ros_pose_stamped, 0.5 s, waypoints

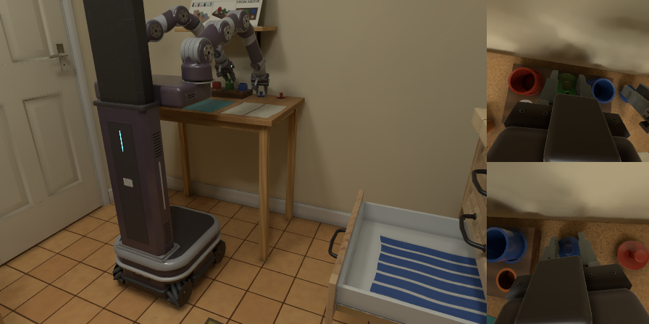R 691 -192 810, 62 17 -77, 25 -97 -1, 40. L 682 4 870, 65 0 -76, -1 -100 0, 38. Base. Camera -1068 -939 1167, 83 41 -38, 44 -90 -2
right_pose: {position: {x: 0.6906, y: -0.1919, z: 0.8100}, orientation: {x: -0.933, y: -0.116, z: -0.338, w: 0.049}}
right_gripper: {position: 0.0396}
left_pose: {position: {x: 0.6817, y: 0.0042, z: 0.8697}, orientation: {x: 0.938, y: -0.004, z: 0.346, w: 0.000}}
left_gripper: {position: 0.0378}
base: {forward: 0.0000, left: 0.0000, turn_left: 0.000}

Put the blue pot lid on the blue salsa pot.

right_pose: {position: {x: 0.6899, y: -0.1913, z: 0.8105}, orientation: {x: -0.933, y: -0.116, z: -0.338, w: 0.049}}
right_gripper: {position: 0.0356}
left_pose: {position: {x: 0.6812, y: 0.0045, z: 0.8698}, orientation: {x: 0.938, y: -0.004, z: 0.347, w: 0.000}}
base: {forward: -0.0001, left: -0.0001, turn_left: 0.000}
